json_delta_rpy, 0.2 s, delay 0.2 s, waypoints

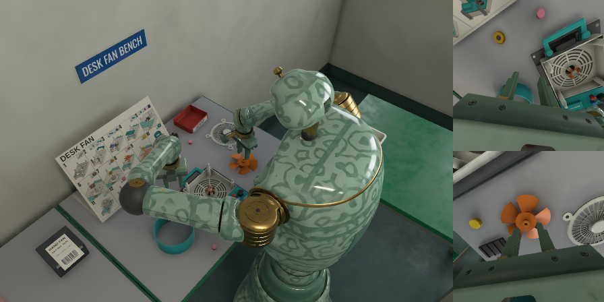R 381 -186 63, 0 -2 -100, 97 -25 0, 34. L 483 124 110, 0 1 -100, -70 -72 0, 40. Base. Camera -149 659 1231, 39 -53 -76, -81 -59 0

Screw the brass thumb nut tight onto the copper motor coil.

{"right": {"position": {"x": 0.7, "y": -0.3, "z": 0.4}, "rotation": {"roll": 0.5, "pitch": 0.0, "yaw": -0.5}}, "left": {"position": {"x": 0.5, "y": -0.7, "z": -0.7}}, "base": {"forward": -2.2, "left": 9.2, "turn_left": -3.9}}
